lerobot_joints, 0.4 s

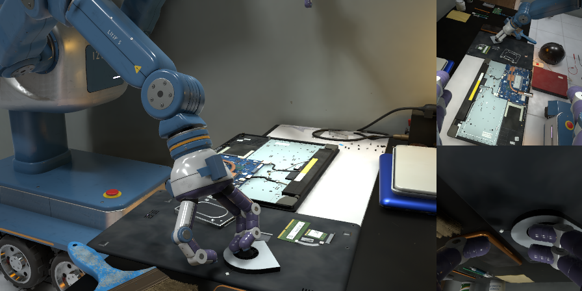R joints 123 24 65 -35 -26 -66, 728 -480 24, 46 -25 -85, 37 93 -7, 37, tips 0 -28 129, 12 27 131, -12 26 131. L joints 150 2 66 54 -82 5, 614 52 365, 9 -82 -57, -98 -18 11, 126, tips 0 75 145, 12 -74 147, -12 -74 147. Torso joints 188. Camera 936 -958 349, -40 86 -31, 91 42 -1
{"right_j1.pos": 123.0, "right_j2.pos": 24.0, "right_j3.pos": 65.0, "right_j4.pos": -34.7, "right_j5.pos": -26.1, "right_j6.pos": -66.2, "right_grip.pos": 30, "right_thumb_x.pos": 0.0, "right_thumb_y.pos": -27.8, "right_thumb_z.pos": 129.3, "right_index_x.pos": 11.5, "right_index_y.pos": 26.9, "right_index_z.pos": 131.0, "right_middle_x.pos": -11.5, "right_middle_y.pos": 26.4, "right_middle_z.pos": 130.5, "left_j1.pos": 149.9, "left_j2.pos": 2.2, "left_j3.pos": 66.0, "left_j4.pos": 53.9, "left_j5.pos": -81.7, "left_j6.pos": 4.7, "left_grip.pos": 100, "left_thumb_x.pos": 0.0, "left_thumb_y.pos": 75.1, "left_thumb_z.pos": 145.4, "left_index_x.pos": 11.5, "left_index_y.pos": -74.1, "left_index_z.pos": 146.5, "left_middle_x.pos": -11.5, "left_middle_y.pos": -74.1, "left_middle_z.pos": 146.5, "t1.pos": 187.6}

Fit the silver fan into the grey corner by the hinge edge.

{"right_j1.pos": 131.5, "right_j2.pos": 28.9, "right_j3.pos": 79.0, "right_j4.pos": -50.3, "right_j5.pos": -25.7, "right_j6.pos": -55.1, "right_grip.pos": 29, "right_thumb_x.pos": 0.0, "right_thumb_y.pos": -28.6, "right_thumb_z.pos": 129.3, "right_index_x.pos": 11.5, "right_index_y.pos": 25.7, "right_index_z.pos": 130.9, "right_middle_x.pos": -11.5, "right_middle_y.pos": 27.1, "right_middle_z.pos": 130.4, "left_j1.pos": 149.9, "left_j2.pos": 2.1, "left_j3.pos": 65.9, "left_j4.pos": 53.9, "left_j5.pos": -81.7, "left_j6.pos": 4.7, "left_grip.pos": 100, "left_thumb_x.pos": 0.0, "left_thumb_y.pos": 75.1, "left_thumb_z.pos": 145.4, "left_index_x.pos": 11.5, "left_index_y.pos": -74.1, "left_index_z.pos": 146.5, "left_middle_x.pos": -11.5, "left_middle_y.pos": -74.1, "left_middle_z.pos": 146.5, "t1.pos": 187.5}
